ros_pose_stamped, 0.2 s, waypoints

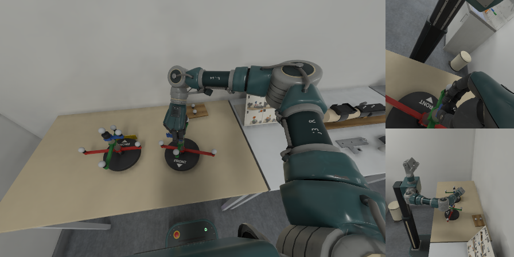R 449 -9 182, 0 -1 -100, -93 36 0, 13, tips 23 33 123, 24 59 124, 6 64 125, -10 43 56, -22 42 51. Base. Head -8 52. Camera 128 -14 632, 61 -8 -79, -14 -99 0
pose: {position: {x: 0.4486, y: -0.0093, z: 0.1820}, orientation: {x: 0.567, y: -0.824, z: 0.003, w: 0.001}}
gripper: {position: 0.0132}
thumb: {thumb_x: 0.0227, thumb_y: 0.0334, thumb_z: 0.1232}
index: {index_x: 0.0238, index_y: 0.0587, index_z: 0.1241}
middle: {middle_x: 0.0063, middle_y: 0.0644, middle_z: 0.1249}
ring: {ring_x: -0.0104, ring_y: 0.0429, ring_z: 0.0557}
little: {little_x: -0.0219, little_y: 0.0415, little_z: 0.0510}
base: {forward: 0.0000, left: 0.0000, turn_left: 0.000}
head: {pan: -0.139, tilt: 0.907}

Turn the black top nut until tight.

pose: {position: {x: 0.4492, y: -0.0067, z: 0.1823}, orientation: {x: 0.738, y: -0.675, z: 0.002, w: 0.000}}
gripper: {position: 0.0000}
thumb: {thumb_x: 0.0117, thumb_y: 0.0604, thumb_z: 0.1112}
index: {index_x: 0.0218, index_y: 0.0487, index_z: 0.1201}
middle: {middle_x: 0.0052, middle_y: 0.0484, middle_z: 0.1178}
ring: {ring_x: -0.0107, ring_y: 0.0432, ring_z: 0.0553}
little: {little_x: -0.0211, little_y: 0.0406, little_z: 0.0518}
base: {forward: -0.0001, left: -0.0004, turn_left: -0.001}
head: {pan: -0.138, tilt: 0.907}
